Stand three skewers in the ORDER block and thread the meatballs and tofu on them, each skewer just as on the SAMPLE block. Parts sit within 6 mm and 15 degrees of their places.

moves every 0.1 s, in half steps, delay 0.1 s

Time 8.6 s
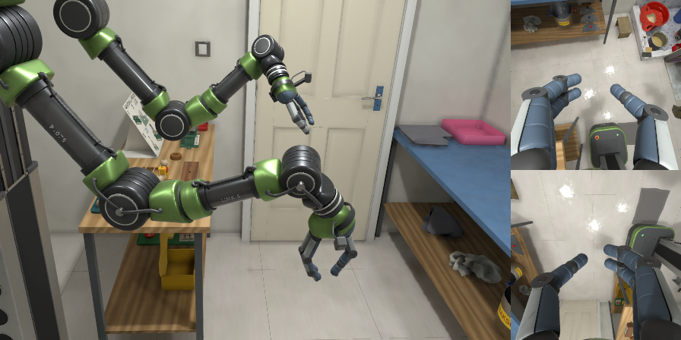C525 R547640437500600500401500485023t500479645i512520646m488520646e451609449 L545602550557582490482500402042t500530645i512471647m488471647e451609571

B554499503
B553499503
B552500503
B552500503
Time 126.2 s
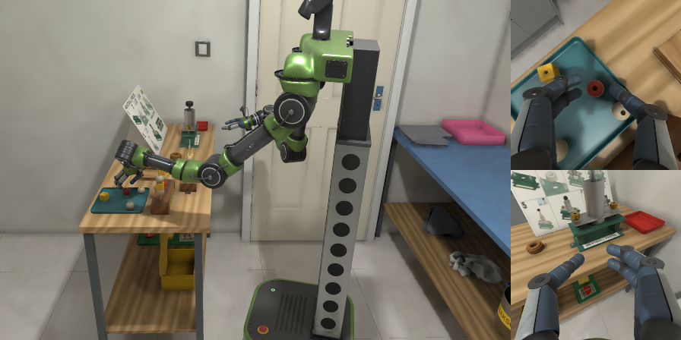C525 R470695803412534532534500594032t500474646i512524647m488524647e551693721 L375713663456584532567507574039t500529645i512472646m488472646e472669610

L502532498
L502528498
L502518498
hold
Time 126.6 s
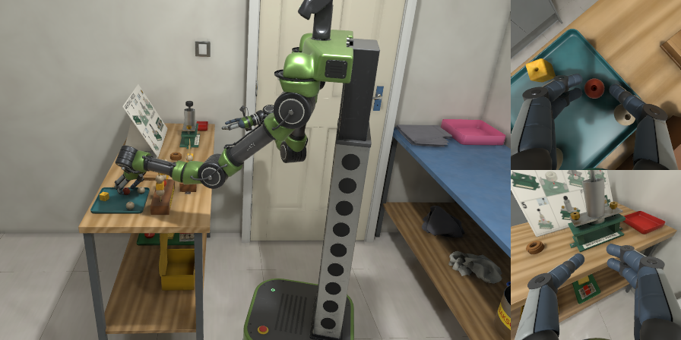C525 R470695803412534532534500594032t500474646i512524647m488524647e551693721 L375718663456584532567507574039t500529645i512472646m488472646e472669610

hold
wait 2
Lt500495500i500505500m500504500
hold
Lm500504500
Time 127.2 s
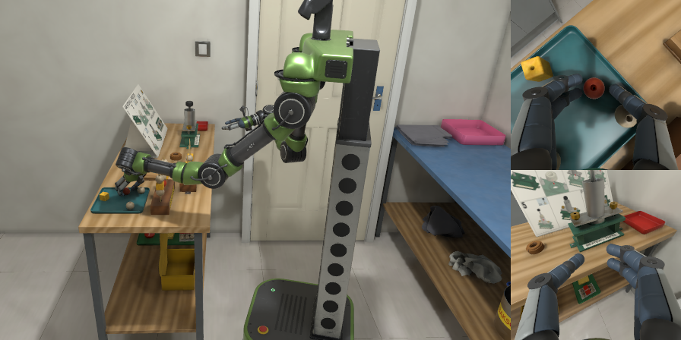C525 R470695803412534532534500594032t500474646i512524647m488524647e551693721 L375719663456584532567507574036t500527645i512474646m488474646e472669610

Lt500495500i500505500m500504500
Lt500496500i500504500m500504500
Lt500496500i500504500m500504500
Lt500495500i500504500m500504500
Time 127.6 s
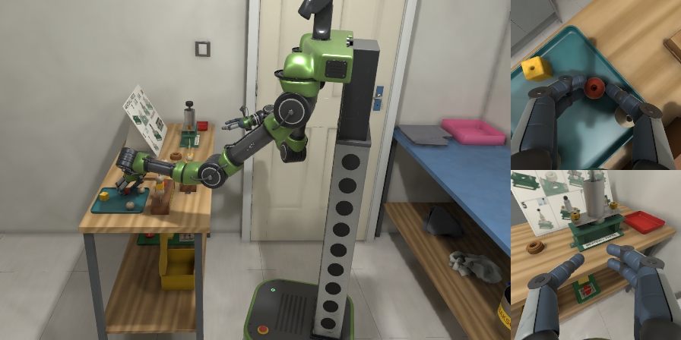C525 R470695803412534532534500594032t500474646i512524647m488524647e551693721 L375719663456584532567507574026t500522645i512479646m488478646e472669610

Lt500501500i500505500m500499500
Lt500499500i500501500m500501500
Lt500497499i500501499m500502499
hold
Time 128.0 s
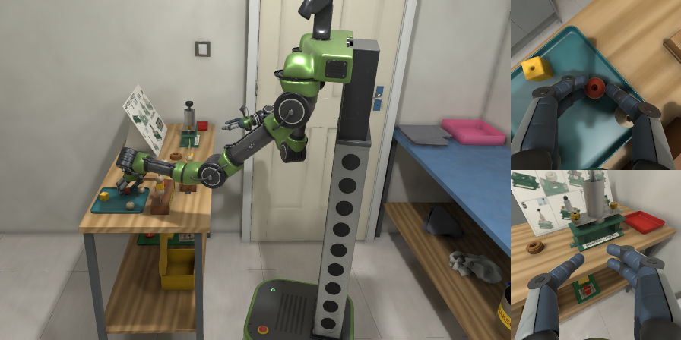C525 R470695803412534532534500594032t500474646i512524647m488524647e551693721 L375719663456584532567507574024t500521646i512481647m488479647e472669610

Lt500496499
Li500502500m500502500
hold
hold
L502480498t500498499
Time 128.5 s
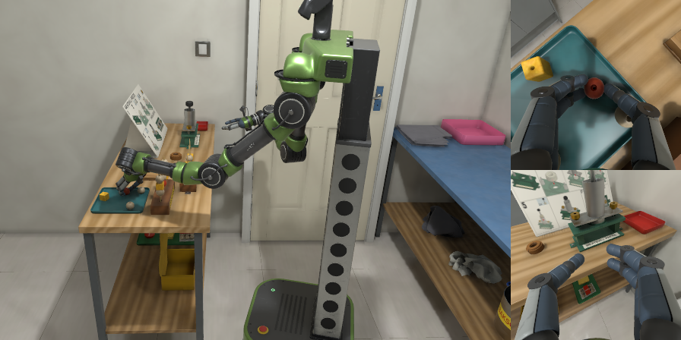C525 R470695803412534532534500594032t500474646i512524647m488524647e551693721 L375719663456584532567507574023t500520645i512481647m488479647e472669610

L504458501
L515432519500492502500
L530418539500484500500
L550416567500474500500
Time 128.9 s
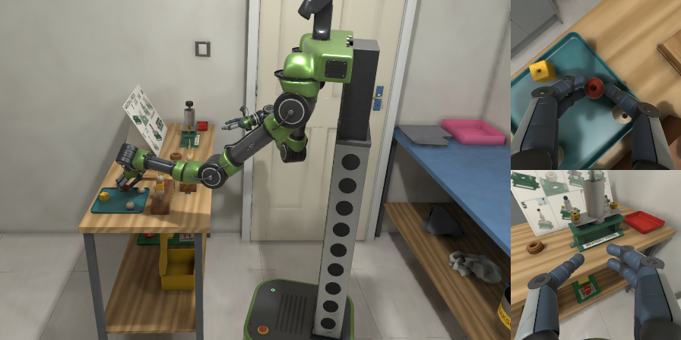C525 R470695803412534532534500594032t500474646i512524647m488524647e551693721 L376712665455584531565507575023t500520645i512481647m488479647e474670611

L565422589500466500500
L575428603500462500500
L578430607502460500500
L578432609502458500500
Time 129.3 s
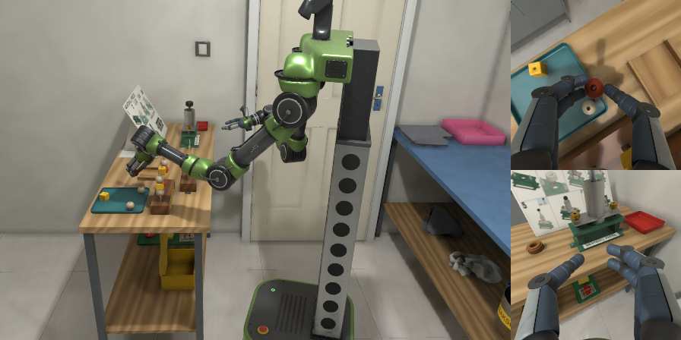C525 R470695803412534532534500594032t500474646i512524647m488524647e551693721 L385701677451584523553508585022t500520645i512481647m488479647e480674616

L578432609502458502500
L578432609502458502500
L580432608502458500500
L578430609502458500500
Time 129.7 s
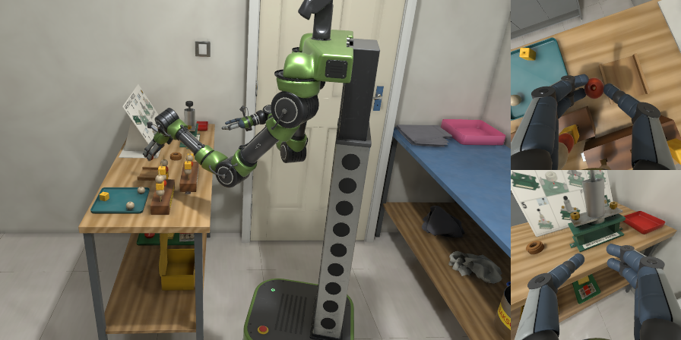C525 R470695803412534532534500594032t500474646i512524647m488524647e551693721 L399689697446583510528507596022t500520645i512481647m488479647e489675629

L578432607500460500500
L573436603500462500500
L568442594500464500500
L553452573502472500500
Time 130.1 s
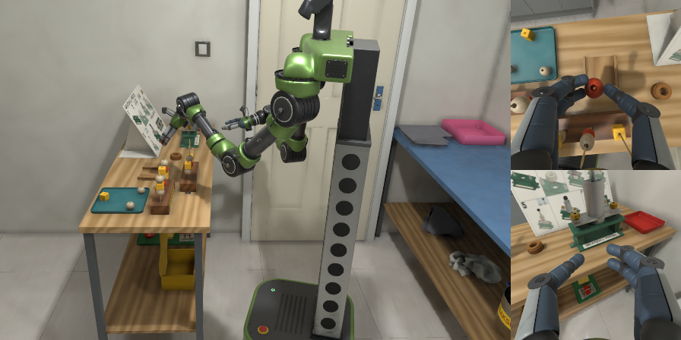C525 R470696803412534532534500594032t500474646i512524647m488524647e551693721 L411678714445584497506507600022t500519645i512481647m488479647e492669643

L540464553502480502500
L524478528
L512488512500494500500
L504496501500498500500
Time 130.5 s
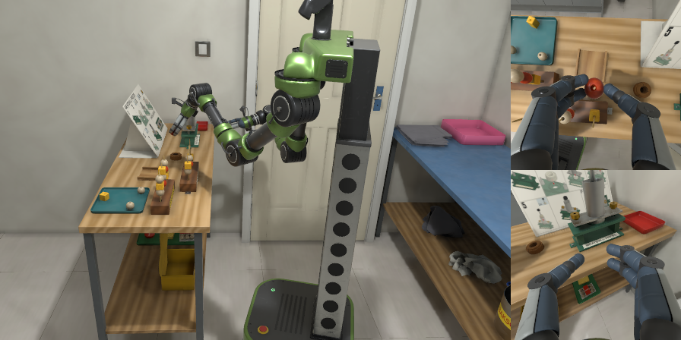C525 R470696803412534532534500594032t500474646i512524647m488524647e551693721 L417673723446583492495507600022t500519645i512481647m488479647e494665648

L502498498
Li500503499m500502499
hold
hold
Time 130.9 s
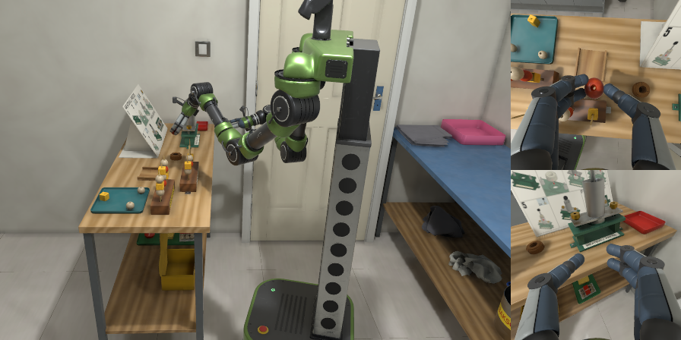C525 R470696803412534532534500594032t500474646i512524647m488524647e551693721 L417673723446583491494507600022t500520645i512481647m488479646e494665649

L521498497
L541498498
L565498500
L579500500
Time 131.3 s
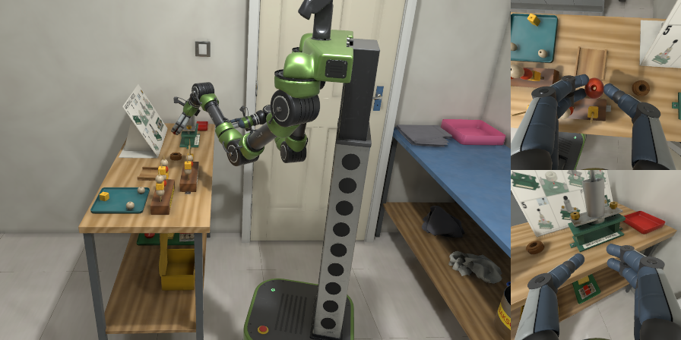C525 R470696803412534532534500594032t500474646i512524647m488524647e551693721 L421672723446584491494507600022t500520645i512482646m488480646e497667648

L577506500
L565514498
L541520496
L521528497
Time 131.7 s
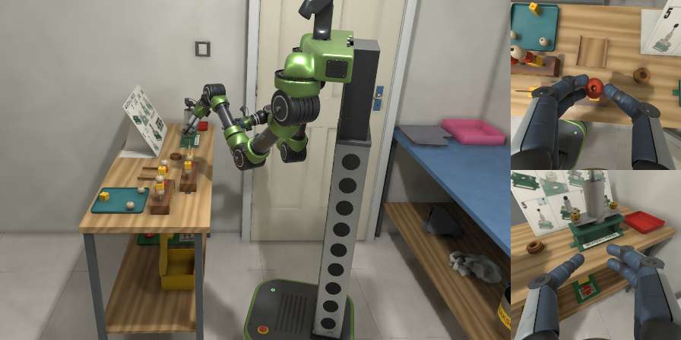C525 R470695803412534532534500594032t500474646i512524647m488524647e551693721 L433674724445583491495507600022t500520645i512482646m488480646e503671647

L509530497
L502534498
L502544498
L502556498
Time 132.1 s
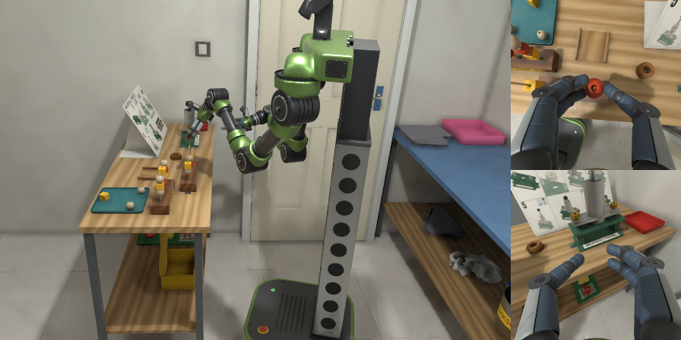C525 R470696803412534532534500594032t500474646i512524647m488524647e551693721 L434679723446583491494507600022t500520645i512482646m488480646e504673646

L503568496
L505574497
L503568496
L503556496
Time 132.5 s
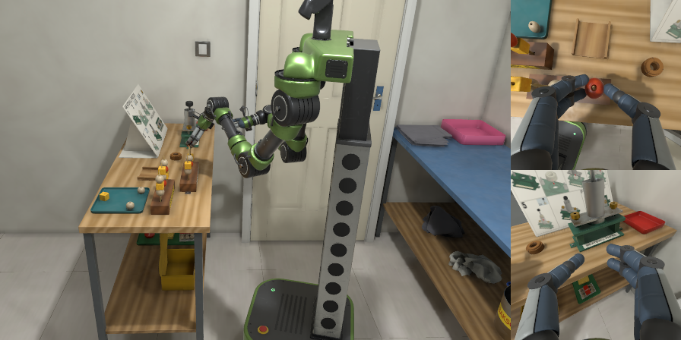C525 R470695803412534532534500594032t500474646i512524647m488524647e551693721 L434690723446583491494507600022t500520645i512482646m488480646e507676642

L502534498
L502516498
hold
hold
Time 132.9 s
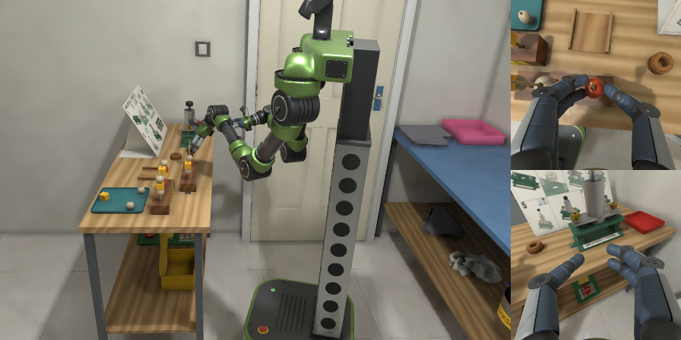C525 R470695803412534532534500594032t500474646i512524647m488524647e551693721 L434696723446583491494507600022t500520645i512482646m488480646e507677641

hold
Lt500499500i500501499m500501500
Li500501500
Lt500501500i500499500m500499500
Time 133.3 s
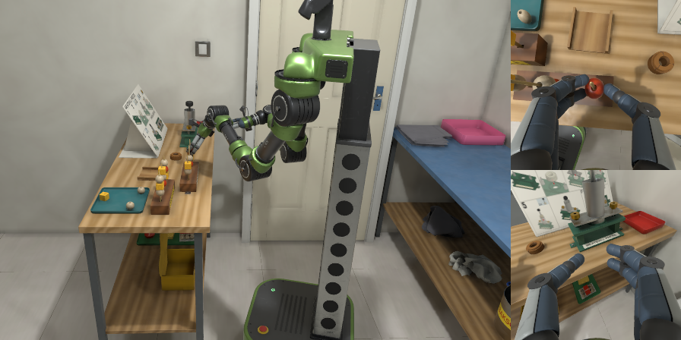C525 R470695803412534532534500594032t500474646i512524647m488524647e551693721 L434697723446583491494507600022t500520645i512482646m488480646e507677641

Lt500502500i500498500m500498500
Lt500504500i500496500m500496500
Lt500505500i500495500m500495500
Lt500507500i500492500m500495500
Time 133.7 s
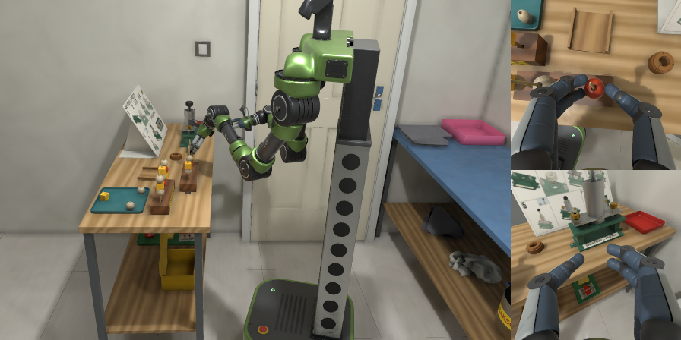C525 R470695803412534532534500594032t500474646i512524647m488524647e551693721 L434696723446583491494507600027t500523645i512479646m488477646e507677641

Lm500496500
hold
hold
hold
hold
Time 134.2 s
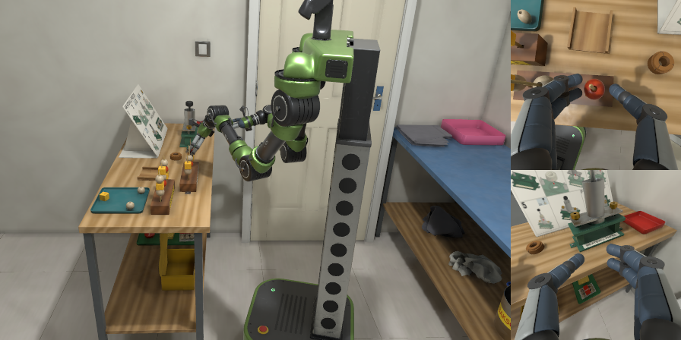C525 R470695803412534532534500594032t500474646i512524647m488524647e551693721 L434696723446583491494507600039t500529645i512472646m488472646e507677641

L503480496t500498500i500501500m500501500
L501460496i500502500m500502500
L501430496t500499500i500501500m500501500
L497408491500500498500t500498500i500502500m500502500
L483394477503506496500t500499500i500501500m500501500
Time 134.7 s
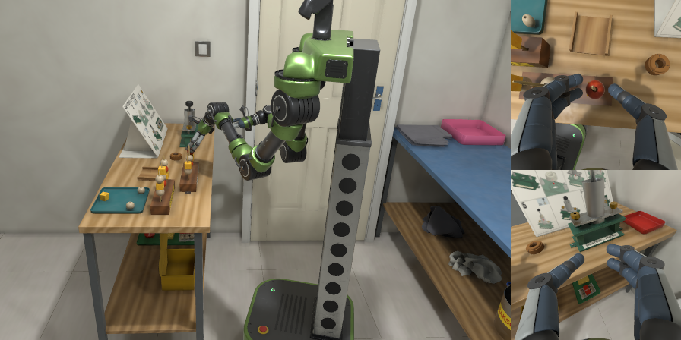C525 R470695803412534532534500594032t500474646i512524647m488524647e551693721 L434692723446583491494507600036t500527645i512473646m488474646e507677642

L469396455503514492500t500498500i500502500m500502500
L447420427504522488500t500501500i500501500m500500501
L430448406504530486500t500501500
L420474392505534483500
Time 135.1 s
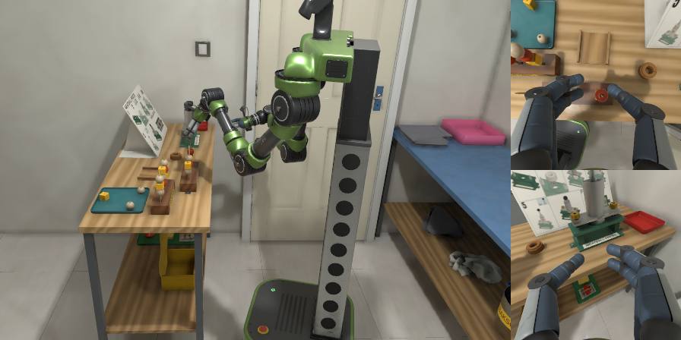C525 R470696803412534532534500594032t500474646i512524647m488524647e551693721 L429674716449586497503505600034t500526645i512475646m488475647e498673641

L417492386505536483500i500499500m500500499
L417510386503536480500m500500499
L418524388503536482500
L421544395503534482500
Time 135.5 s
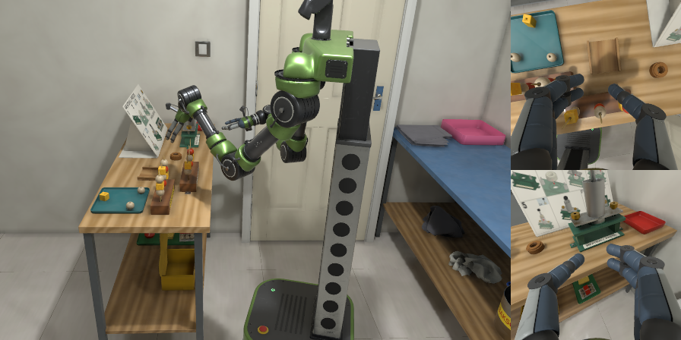C525 R470695803412534532534500594032t500474646i512524647m488524647e551693721 L415674698458591508523502597035t500527645i512474646m488475646e487673630

L424560401502532484500
L431578408501530484500
L438592417500528486500
L445602423500526488500
